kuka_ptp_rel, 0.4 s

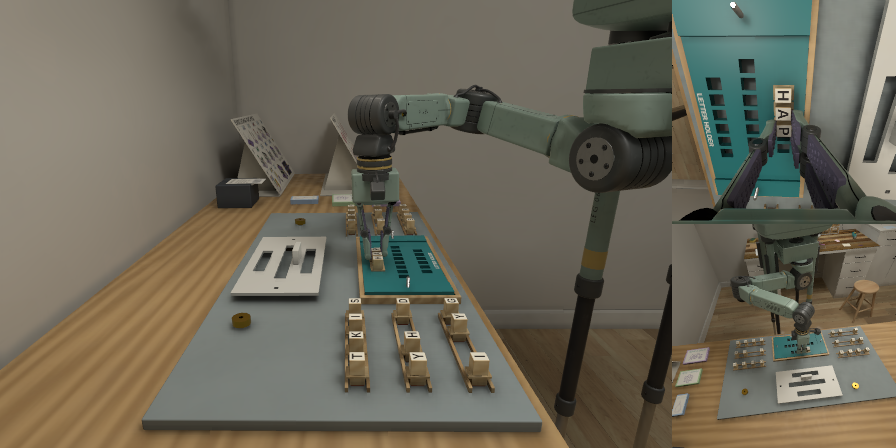R joints 83 99 -84 122 -78 91 -38, 595 -144 59, -3 0 -100, 98 -22 -3, 17. Torso joints 616. Base. Camera 811 582 340, -18 -94 -30, -98 19 -2

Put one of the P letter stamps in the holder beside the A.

PTP_REL {A1 0.01, A2 -0.03, A3 -0.07, A4 0.02, A5 -0.07, A6 -0.04, A7 0.01}
GRIP(28.4)
